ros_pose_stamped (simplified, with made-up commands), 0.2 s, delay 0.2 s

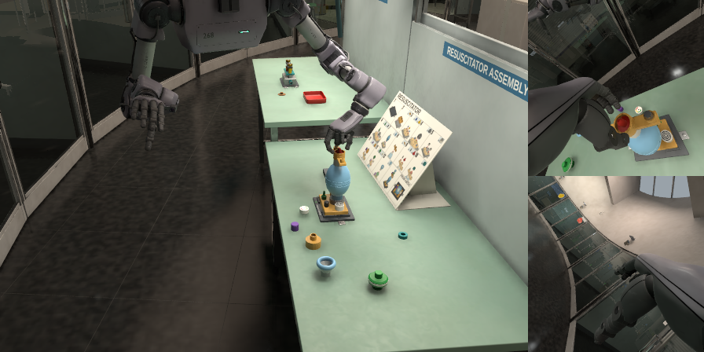R 450 -343 472, 69 -31 -65, 71 12 69, 96, tips 15 -12 123, 26 105 124, 5 106 125, -16 106 122, -40 102 103. L 291 316 252, 0 0 -100, 8 100 0, 47, tips 15 -16 124, 23 -78 126, 5 -78 125, -11 -40 66, -27 -38 59. Base. Camera 1580 -519 916, -82 35 -45, 40 92 -2
right_pose: {position: {x: 0.4498, y: -0.3434, z: 0.4720}, orientation: {x: 0.645, y: 0.641, z: 0.150, w: 0.388}}
right_gripper: {position: 0.0960}
right_thumb: {thumb_x: 0.0150, thumb_y: -0.0121, thumb_z: 0.1231}
right_index: {index_x: 0.0259, index_y: 0.1054, index_z: 0.1244}
right_middle: {middle_x: 0.0050, middle_y: 0.1063, middle_z: 0.1253}
right_ring: {ring_x: -0.0161, ring_y: 0.1062, ring_z: 0.1217}
right_little: {little_x: -0.0397, little_y: 0.1020, little_z: 0.1032}
left_pose: {position: {x: 0.2910, y: 0.3161, z: 0.2524}, orientation: {x: 0.042, y: 0.999, z: -0.001, w: 0.001}}
left_gripper: {position: 0.0466}
left_thumb: {thumb_x: 0.0147, thumb_y: -0.0161, thumb_z: 0.1244}
left_index: {index_x: 0.0232, index_y: -0.0775, index_z: 0.1255}
left_middle: {middle_x: 0.0050, middle_y: -0.0779, middle_z: 0.1251}
left_ring: {ring_x: -0.0113, ring_y: -0.0404, ring_z: 0.0657}
left_little: {little_x: -0.0271, little_y: -0.0381, little_z: 0.0593}
base: {forward: 0.0000, left: 0.0000, turn_left: 0.000}

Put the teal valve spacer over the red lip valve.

right_pose: {position: {x: 0.4499, y: -0.3434, z: 0.4720}, orientation: {x: 0.645, y: 0.641, z: 0.150, w: 0.388}}
right_thumb: {thumb_x: 0.0150, thumb_y: -0.0120, thumb_z: 0.1231}
left_pose: {position: {x: 0.2974, y: 0.3188, z: 0.2738}, orientation: {x: 0.020, y: 1.000, z: 0.003, w: -0.001}}
left_thumb: {thumb_x: 0.0146, thumb_y: -0.0162, thumb_z: 0.1244}
left_index: {index_x: 0.0232, index_y: -0.0776, index_z: 0.1255}
left_middle: {middle_x: 0.0050, middle_y: -0.0780, middle_z: 0.1250}
left_ring: {ring_x: -0.0115, ring_y: -0.0404, ring_z: 0.0658}
left_little: {little_x: -0.0272, little_y: -0.0380, little_z: 0.0594}
base: {forward: -0.0003, left: 0.0001, turn_left: 0.000}
